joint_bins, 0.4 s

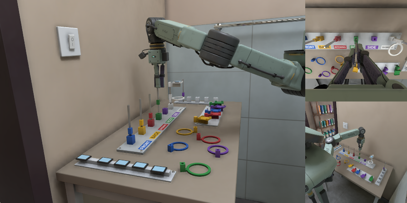R joints -47 110 77 82 72 105 -43, 767 30 174, 0 0 -100, 6 -100 0, 4. Torso joints 610. Base. Camera 364 935 324, 42 -88 -22, -90 -42 -5

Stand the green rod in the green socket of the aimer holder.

126 122 132 136 132 121 126 0 128 128 128 128
